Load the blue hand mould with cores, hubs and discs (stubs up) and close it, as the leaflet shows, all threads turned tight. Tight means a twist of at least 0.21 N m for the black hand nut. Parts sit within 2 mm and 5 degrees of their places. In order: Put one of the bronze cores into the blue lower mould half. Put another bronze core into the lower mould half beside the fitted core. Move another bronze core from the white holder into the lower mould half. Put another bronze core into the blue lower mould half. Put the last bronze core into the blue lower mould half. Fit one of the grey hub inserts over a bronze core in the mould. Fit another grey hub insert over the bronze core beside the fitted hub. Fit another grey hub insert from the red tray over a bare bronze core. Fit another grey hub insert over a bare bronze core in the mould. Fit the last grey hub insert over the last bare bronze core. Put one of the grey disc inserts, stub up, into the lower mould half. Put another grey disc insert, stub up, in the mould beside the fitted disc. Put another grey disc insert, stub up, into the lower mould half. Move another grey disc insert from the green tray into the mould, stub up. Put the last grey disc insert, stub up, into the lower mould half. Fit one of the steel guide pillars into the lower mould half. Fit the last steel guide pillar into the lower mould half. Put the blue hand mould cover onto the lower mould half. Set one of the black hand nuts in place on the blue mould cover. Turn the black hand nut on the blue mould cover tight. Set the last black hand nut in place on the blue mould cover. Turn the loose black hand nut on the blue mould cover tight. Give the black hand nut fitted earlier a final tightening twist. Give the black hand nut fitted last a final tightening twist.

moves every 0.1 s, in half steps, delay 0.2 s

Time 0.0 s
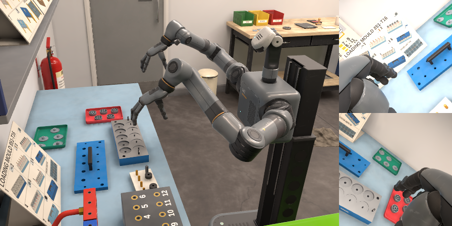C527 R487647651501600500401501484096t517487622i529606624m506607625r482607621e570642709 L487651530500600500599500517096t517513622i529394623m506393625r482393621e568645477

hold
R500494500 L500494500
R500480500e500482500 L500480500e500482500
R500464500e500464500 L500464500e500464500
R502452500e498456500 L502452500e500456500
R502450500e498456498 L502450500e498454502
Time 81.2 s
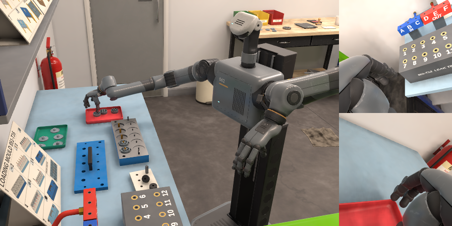C527 R394722687490599506415488551058t517509624i527583625m506583624r487540567e510672686 L569648459500600500579500562096t517513622i529394623m506393625r482393621e668599516

R509500493496500494500
R503500497499500497500
R502500501
hold
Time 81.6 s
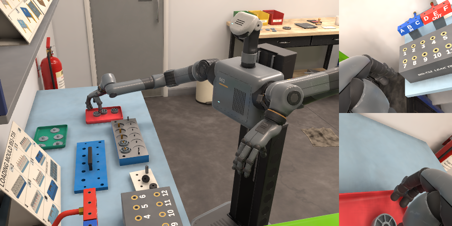C527 R398722684499600500414499551056t517511623i527583625m506583624r487540567e510672686 L569649459500600500579500562096t517513622i529394623m506393625r482393621e668599516

hold
R505506498t500504500i500497500m500497500
R510512498t500505500i500496500m500495500
R510518498t500505500i500496500
R505520498t500504500i500495500m500495500
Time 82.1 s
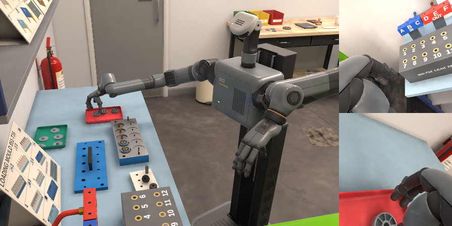C527 R399722684500600500414499551055t517511623i527583625m506582624r487540567e510672686 L569649459500600500579500562096t517513622i529394623m506393625r482393621e668599516

R503520499t500504500i500495500m500495500
R501516498t500504500i499495500m500495500
R500508500i499494500m500495500
Rt500504500i499494500m500495500
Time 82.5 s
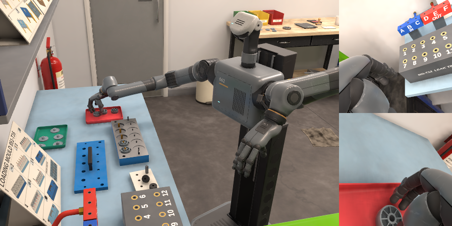C527 R400726684499600500414499551043t517517623i526577625m506576624r487540567e511674686 L569648459500600500579500562096t517513622i529394623m506393625r482393621e668599516

Rt500501500i500499500m500500501
Rt500505499i500498499m500499499r500500499
R500492500t501509499i500497499m500498499r500500497
R501480498t501511498i500495498m500496498
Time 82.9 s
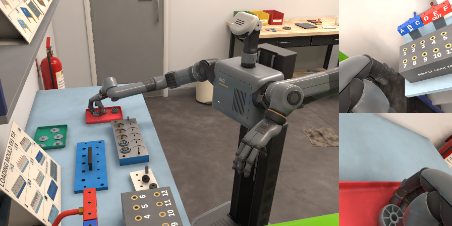C527 R400727684499600500414499551039t517518624i526573625m506572625r487540567e511674686 L569649459500600500579500562096t517513622i529394623m506393625r482393621e668599516

R503466493i500495499r500500497
R508456482498498499500t501510499i500494499m500495499r500500497
R517454455501490498500r500500497
R525456428503482499500r500500497e510486517
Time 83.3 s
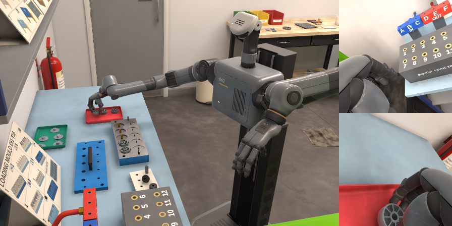C527 R400723683499600500414499551037t517520623i526573624m506573624r487540564e511673687 L569648459500600500579500562096t517513622i529394623m506393625r482393621e668599516

R531460413501478498500
R533462408500478500500r500500497
R536466407500478500500
R540472406501478498500
